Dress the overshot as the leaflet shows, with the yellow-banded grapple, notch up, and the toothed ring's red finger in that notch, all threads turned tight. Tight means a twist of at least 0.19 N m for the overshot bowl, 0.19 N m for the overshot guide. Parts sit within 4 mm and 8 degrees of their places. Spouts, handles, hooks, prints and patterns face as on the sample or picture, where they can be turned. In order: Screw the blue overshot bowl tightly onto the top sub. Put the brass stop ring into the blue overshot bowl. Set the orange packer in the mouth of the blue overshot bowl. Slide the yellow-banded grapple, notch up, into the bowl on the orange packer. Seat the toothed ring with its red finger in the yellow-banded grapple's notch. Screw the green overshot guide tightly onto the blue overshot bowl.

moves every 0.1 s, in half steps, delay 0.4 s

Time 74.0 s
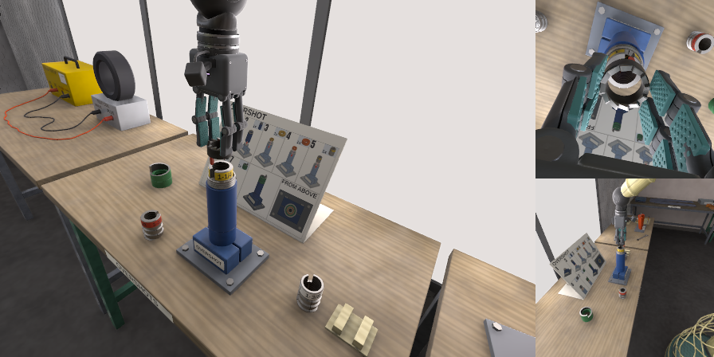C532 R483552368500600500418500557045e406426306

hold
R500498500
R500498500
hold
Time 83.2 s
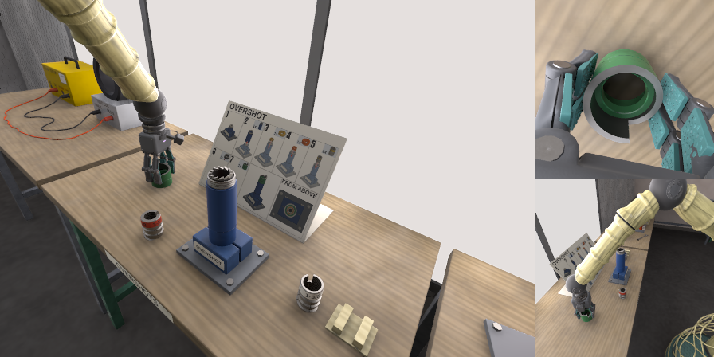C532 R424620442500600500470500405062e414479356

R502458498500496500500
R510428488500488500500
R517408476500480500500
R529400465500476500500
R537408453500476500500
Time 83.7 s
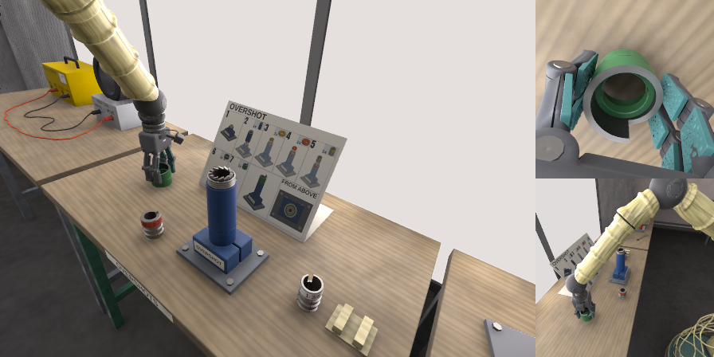C532 R424618442500600500470500405062e414478356

R543416446500476500500
R548422440500476500500
R552426438498476500500
R554432435498476500500
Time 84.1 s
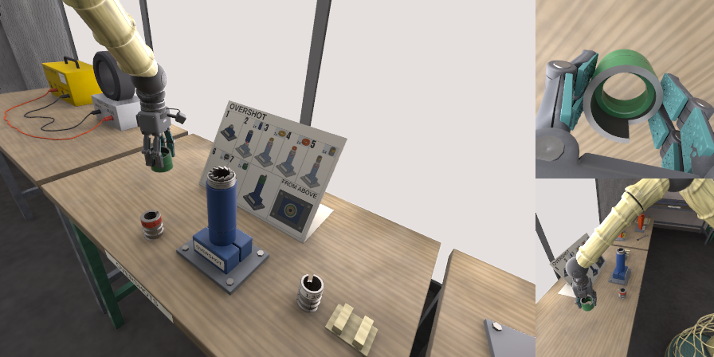C532 R429599436500600500485500401062e419466346

R555436431500474500500
R556438428500474500500
R558440428498476500500
R560444428498476500500
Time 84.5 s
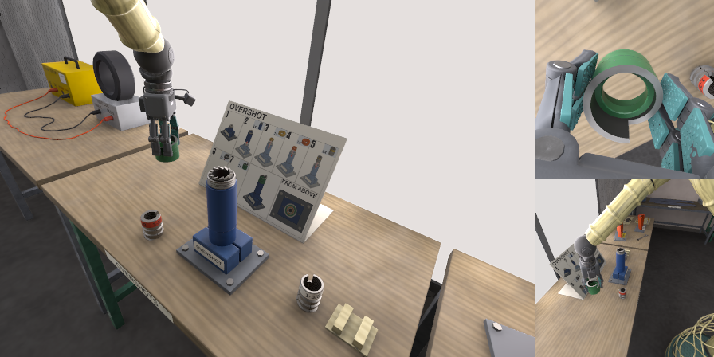C532 R439583423500600500503500400062e428453330

R560448426500476498500
R559450424500476498500
R561452423500476500500
R563456423498474500500
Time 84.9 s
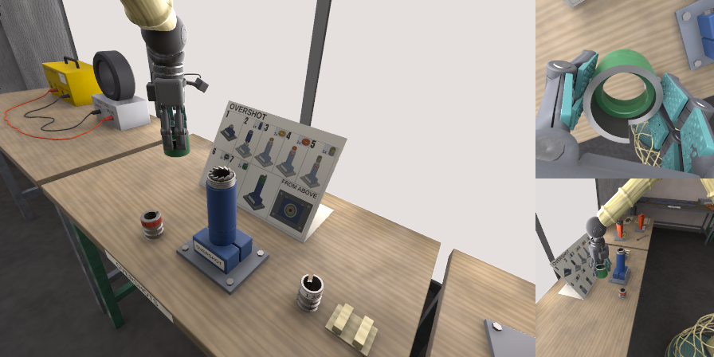C532 R451571408500600500521500402062e439445312

R565460421498474500500
R563464421498476500500
R563470421500476500500
R560480426500478498500
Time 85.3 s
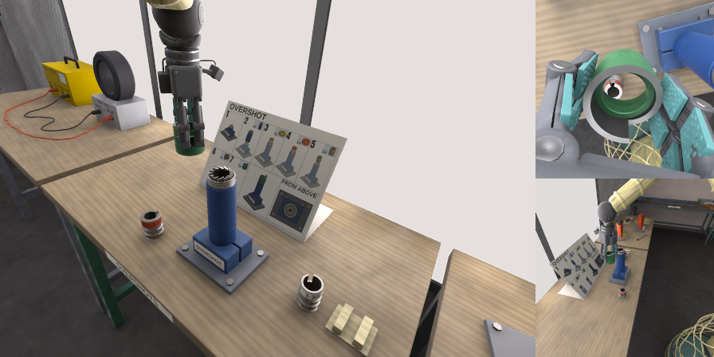C532 R464561392500600501539501408062e449441292

R547496443498486498500
R529506463498494498500
R513508483
hold
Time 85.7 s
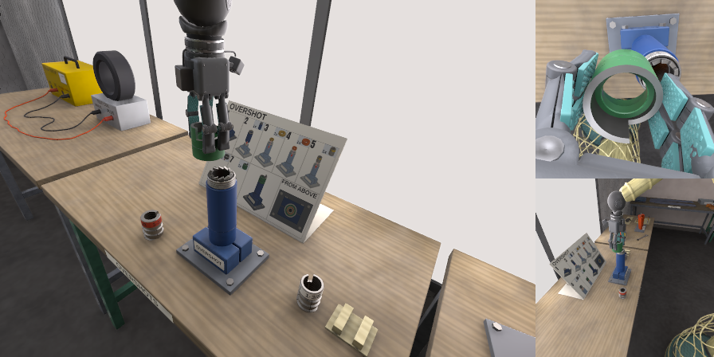C532 R478555375500600501555501417062e459442271

R500496498500500500500
hold
R498498500
R498504500
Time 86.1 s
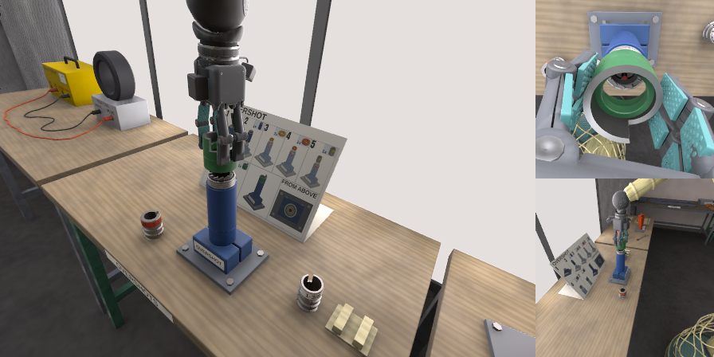C532 R484556368500600500559500419062e463444263

R498510500
R500514500
R500516500
R498516500
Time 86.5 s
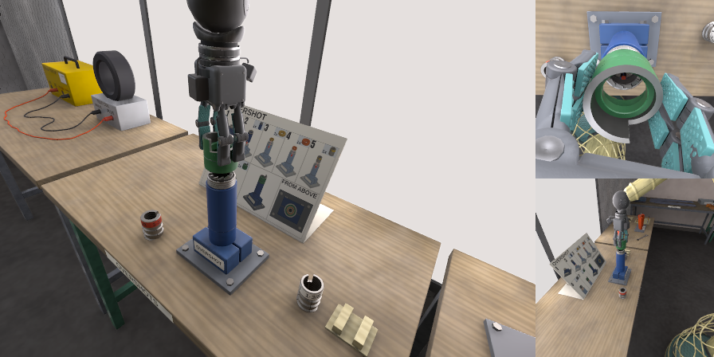C532 R484556368500600500559500419062e463444263

R498516498
R498514498
R498512500
R498506500
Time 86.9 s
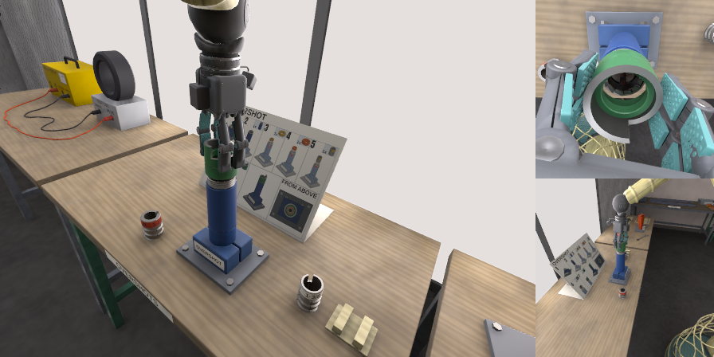C532 R484560368500600500559500419062e464445264

hold
R500502498
hold
R500502498500506500500
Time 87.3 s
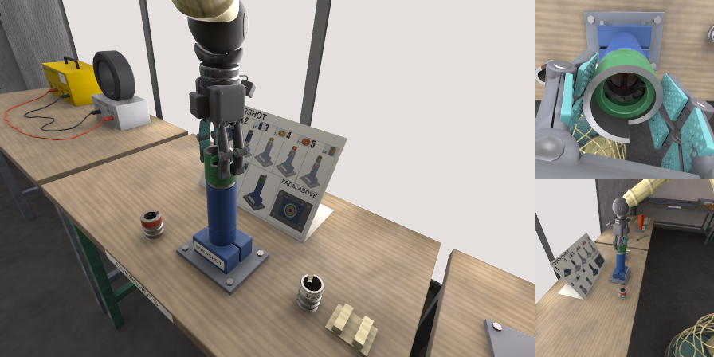C532 R484564368500600500559500419062e464446266

R500500500500542500500
R498500500500582500500
R498498500500602500500
R498498500500604498500
R498498500500604498500
R498498500498604498500
